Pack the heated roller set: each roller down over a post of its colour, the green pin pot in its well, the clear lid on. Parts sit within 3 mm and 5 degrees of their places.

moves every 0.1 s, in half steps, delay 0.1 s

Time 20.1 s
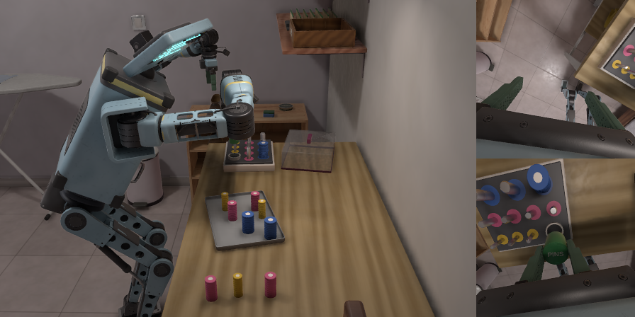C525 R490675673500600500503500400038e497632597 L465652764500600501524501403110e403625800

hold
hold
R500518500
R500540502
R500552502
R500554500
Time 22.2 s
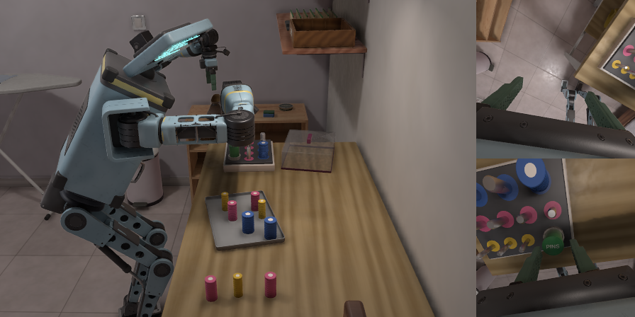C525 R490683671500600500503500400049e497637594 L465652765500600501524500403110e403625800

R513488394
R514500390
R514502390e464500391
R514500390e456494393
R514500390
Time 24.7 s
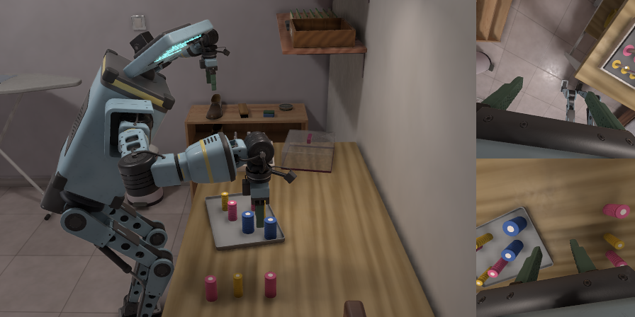C525 R509679521499600501503501400049e433636516 L465652764500600501524501403110e403626800

R515508393
R514516397
R514532409
R511548429e534506512
R508546459e521504505
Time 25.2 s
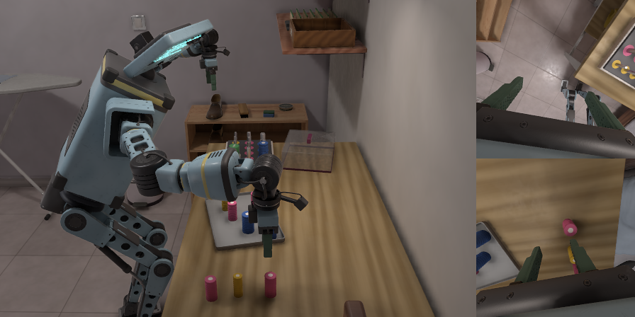C525 R513683492499600501502501400049e441637518 L465652764500600501524501403110e403626800

R506534483e508502502
R505518497
R502506500
hold
hold
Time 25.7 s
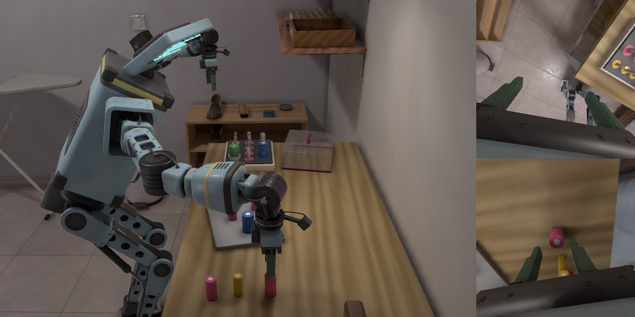C525 R514691486499600500503500400049e444638520 L465652764500600501524501403110e402625800

R503514497
R505528495
R505538497
R502540499
R500532500
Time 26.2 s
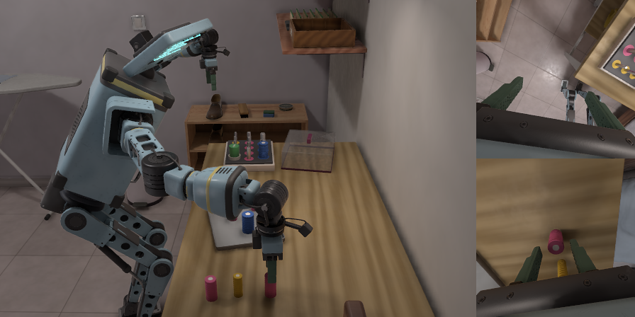C525 R514696485499600500503500400049e446639520 L465652764500600501524501403110e402625800

R498522500
R500510500
hold
hold
R500500500500500498460
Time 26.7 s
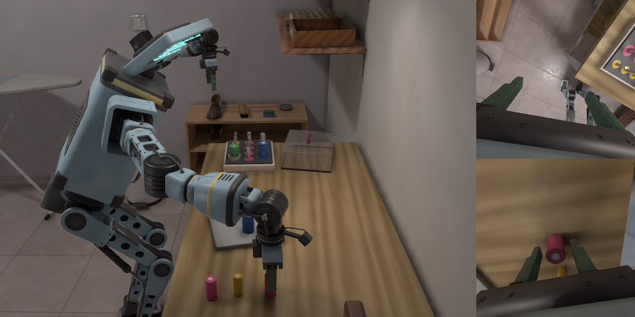C525 R514701485499600500503500400049e446640520 L465652764500600501524501403110e402625800

R500500500500500498460
R498500500500500500460
R500500500500500500467
hold
hold
R500496500
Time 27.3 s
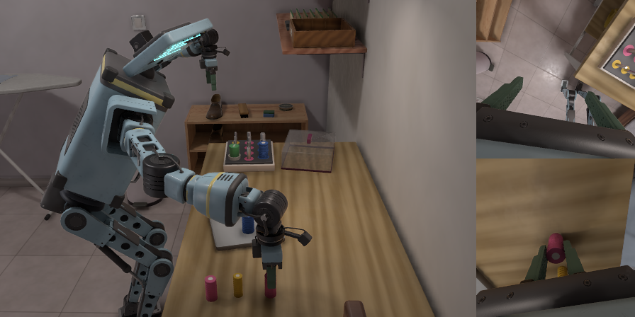C525 R514701485500600500503500400028e446640520 L465652764500600501524501403110e402625800

R500472500
R500444502
R499418512
R498402524
R497410549
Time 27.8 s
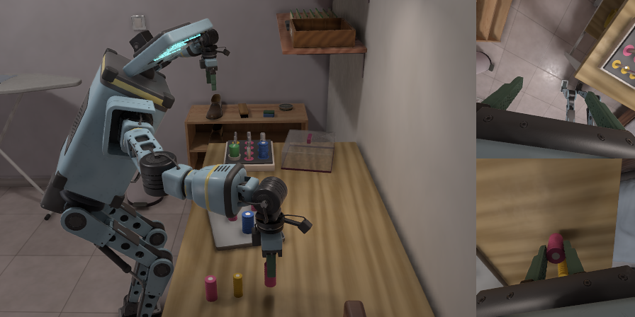C525 R514690486501600500503500400028e444638520 L465652764500600501524501403110e402625800

R496426575
R496450596
R495472606
R496490612
R495498614501500502500
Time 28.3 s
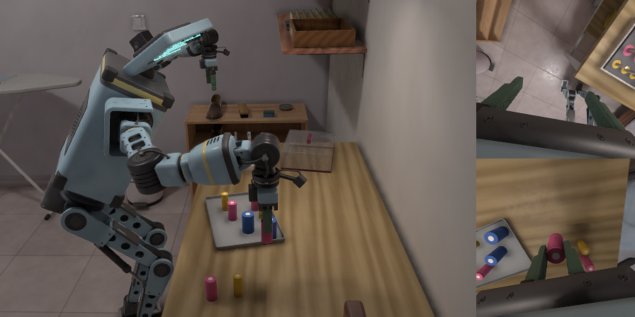C525 R513672507501600499503499400028e438635517 L465652764500600501524501403110e403625800

R495502614
R497502616
R497502616
R497502616
R495502614
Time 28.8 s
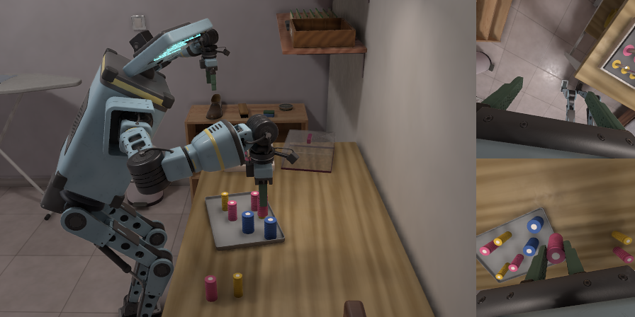C525 R512671538500600499502499400028e439635518 L465652764500600501524501403110e403625800

R495502614
R495502614
R495502614
R495500614
R496500612e562486535
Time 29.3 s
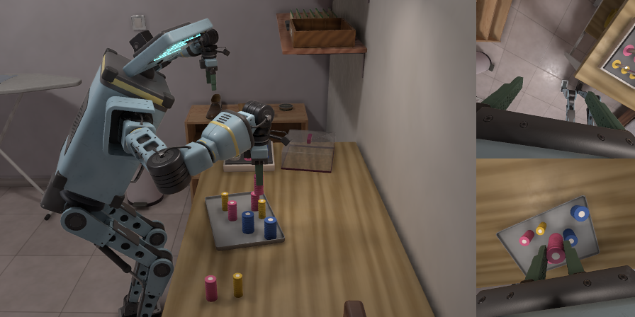C525 R510672570500600500502500400028e452638523 L465652764500600501524501403110e403625800

R496500612e561468539
R495498614
R495500614
R496500612
R496500612
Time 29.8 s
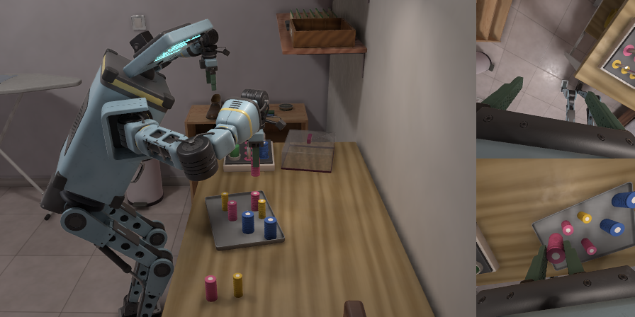C525 R509672601500600500502500400028e470635536 L465652764500600501524501403110e403626800

R496500612e562492576
R496500612
R495500614
R496500612
R496500612
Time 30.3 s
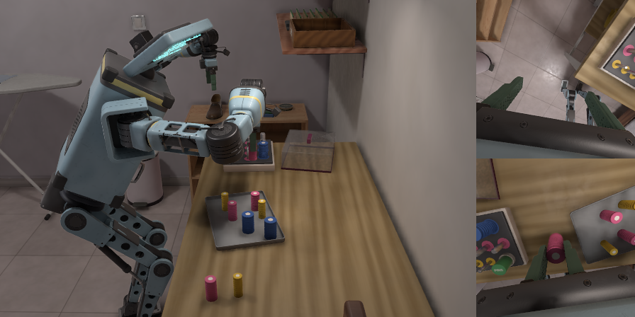C525 R507672632500600499502499400028e488634559 L465652764500600501524501403110e403625800

R495500614e534492601
R494500612e525488601
R494498612e518488605
R494500610e511494601
R496502604502500500500e503496597
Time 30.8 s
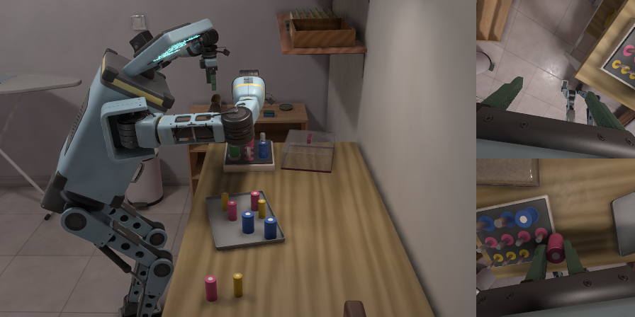C525 R505672663500600499502499400028e496631588 L465652764500600501524501403110e403625800

R496504594e498494588
R497510565e496498561
R498514534e498510534
R501510513e499504512
R501504502e500502500
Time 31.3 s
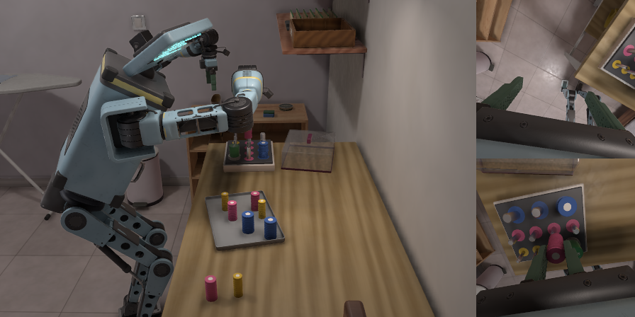C525 R504674684500600500502500400028e496631608 L465652765500600501524501403110e402625800

hold
hold
R500508500
R502520500
R502526500
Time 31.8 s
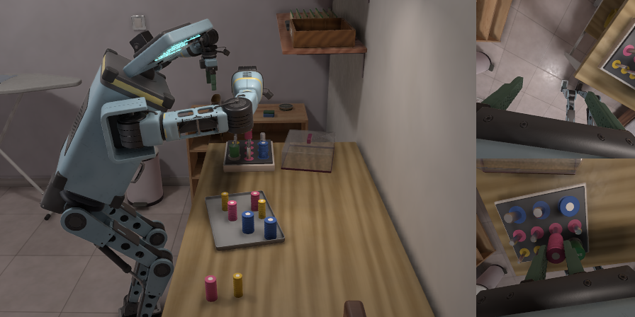C525 R504675684500600500502500400028e496632608 L465652764500600501524501403110e403625800

R500528500
R500536500
R500544500
R500548500
R500542500
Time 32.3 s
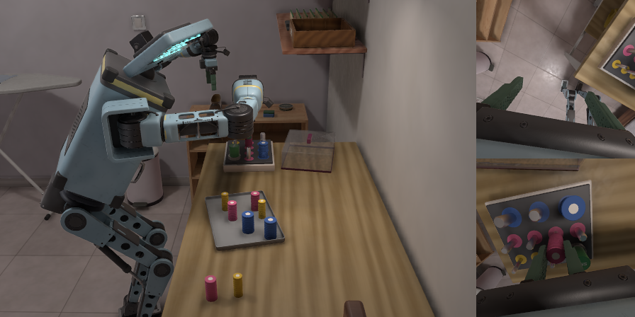C525 R505684684500600500502500400028e496637608 L465652764500600501524501403110e403625800

R500530500
R500514500500500500511
R500506500
hold
hold
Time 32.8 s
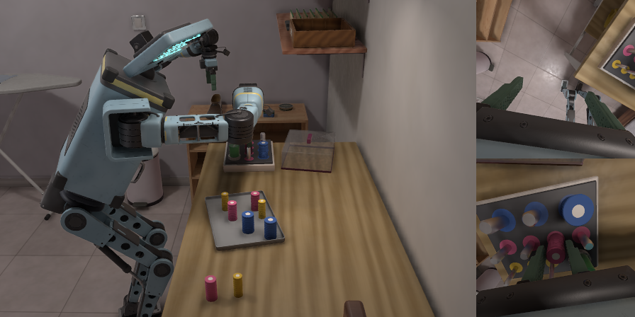C525 R505691684500600500502500400039e496641608 L465652764500600501524501403110e403625800

hold
hold
R500474500
R499448494e501466496
R498444465
R496454429500500500505
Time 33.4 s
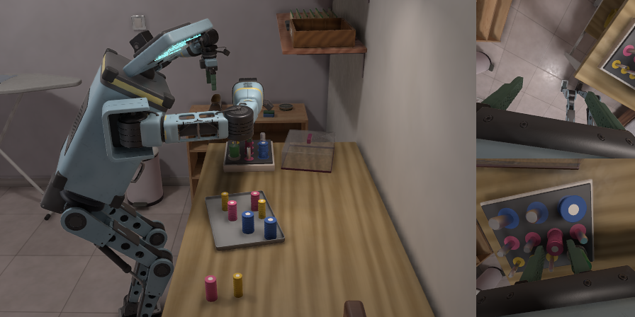C525 R504684683500600500503500400039e496638607 L465652765500600501524501403110e403625800

R494474404
R494490394
R493500389e487500390
R493502389
R493500391498500500500
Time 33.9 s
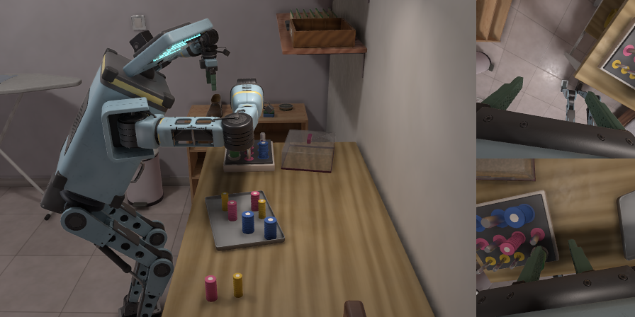C525 R503679656500600501502501400044e495636582 L465652764500600501524500403110e402625800

R493500389
R493500389
R493502391
R493500391e441496404
R493500391
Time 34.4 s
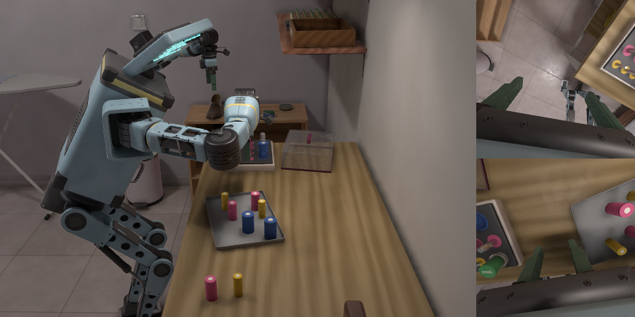C525 R501679626500600500502500400044e485637554 L465652764500600501524500403110e402625800

R493500391
R493500389
R493500389
R493500389
R493500391
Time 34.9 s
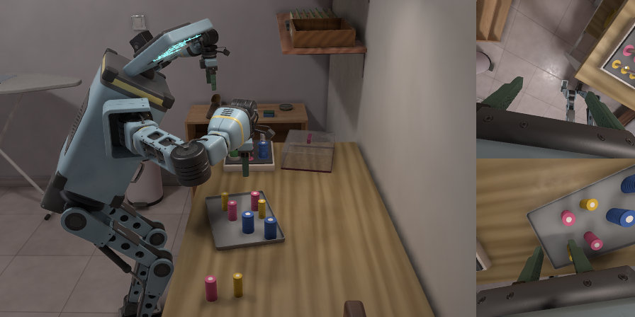C525 R500679595500600500502500400044e464637531 L465652764500600501524500403110e402625800

R493500391
R493500391
R493500389
R493500389
R493500391
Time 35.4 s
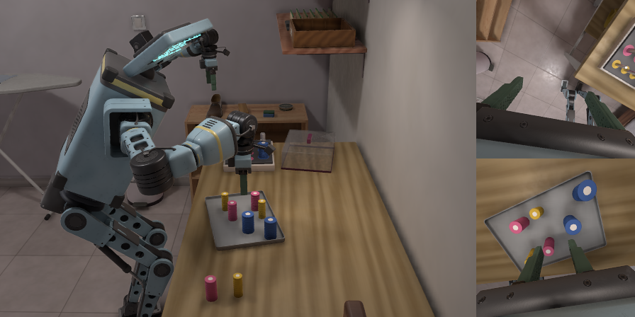C525 R498679565500600501502501400044e440636518 L465652764500600501524500403110e402625800

R493500391e438500485
R493500391e447502489
R493500391e452500493
R493500389e460498495
R492500389e470500497
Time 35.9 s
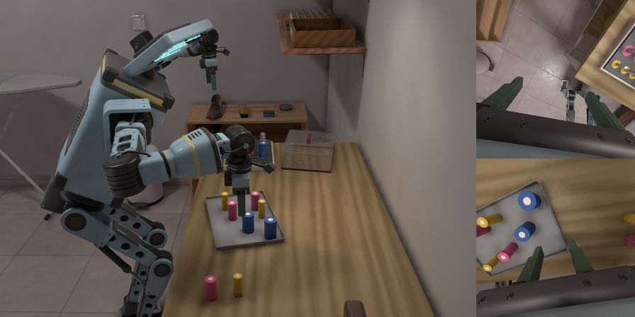C525 R496680535500600501502501400044e424635514 L465652764500600501524501403110e403626800

R493498393e476498498
R493500391e486500499
R493502391e492500500
R493508393e502498500
R494516396e510504500
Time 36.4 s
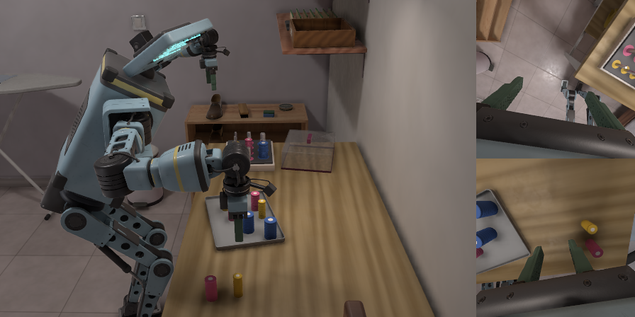C525 R494680505500600501502501400044e418635514 L465652764500600501524501403110e402625800

R497532411
R498546430
R500544459
R502534484
R502518499
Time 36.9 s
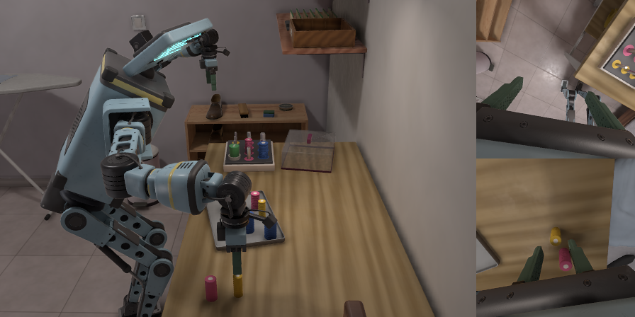C525 R493689486499600501502501400044e422635514 L465652764500600501524501403110e402625800

hold
hold
R500500500
R500502500
R500514500
R501526502
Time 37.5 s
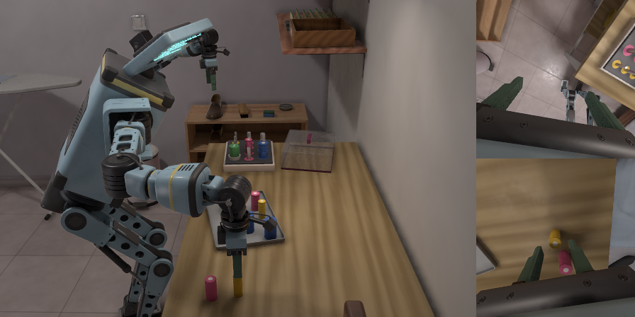C525 R494691486500600500502500400044e422635514 L465652764500600501524501403110e402625800

R501536502
R502540500
R500534498
R500522500
R500510502
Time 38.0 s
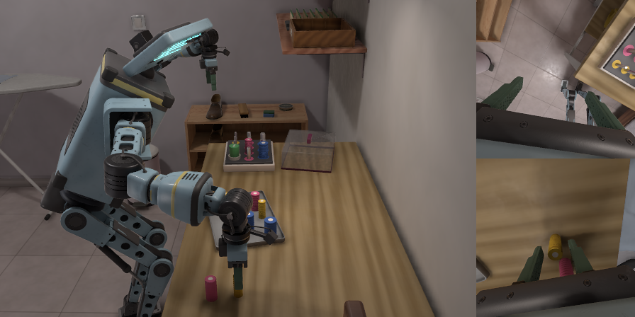C525 R494700486499600500502500400044e423636514 L465652764500600501524501403110e402625800

hold
R500500500
R500500500500500500460
R500500500500500500460
R500500500500500500460
R500500500500500500470
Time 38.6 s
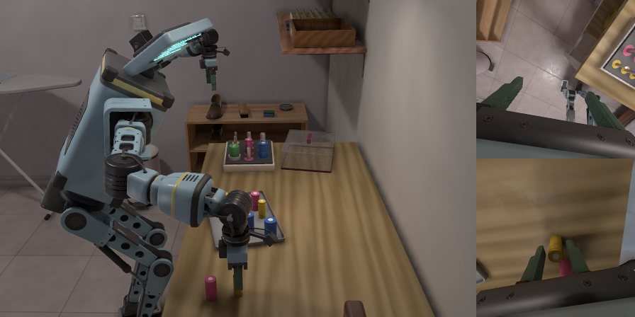C525 R494701486500600500502500400030e423636514 L465652764500600501524501403110e402625800

hold
hold
R500496500
R500474500
R500446502
R500420508
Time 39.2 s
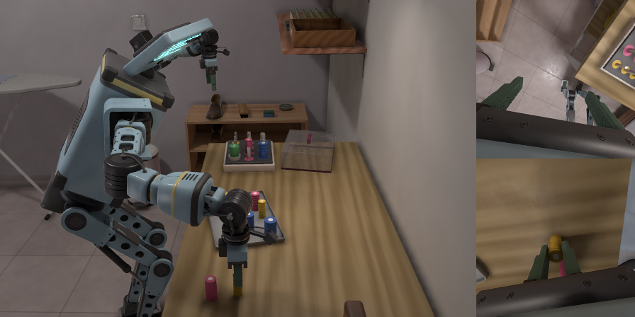C525 R494699486500600500502500400022e422636514 L465652764500600501524501403110e402625800

R499406520
R498410545e490498500
R498426569500500500500e486506499
R499448590
R501468601
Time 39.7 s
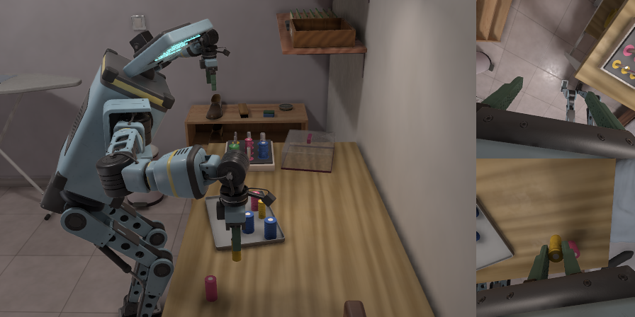C525 R493676495500600500502500400022e419635514 L465652764500600501524501403110e403625800

R499488607
R499498609
R498500611
R500502611
R500502613e526504502
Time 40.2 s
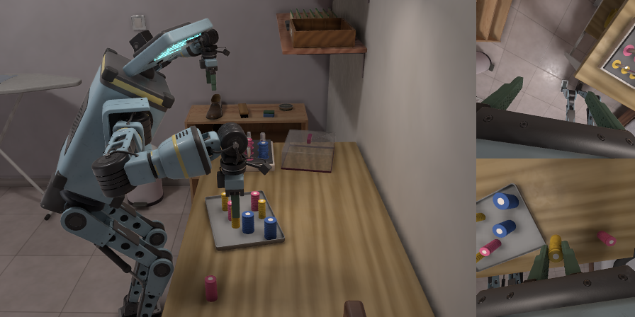C525 R493672524500600499502499400022e418634514 L465652764500600501524501403110e402625800

R500502611e534510502
R500502611
R500502611
R500502611
R500500611
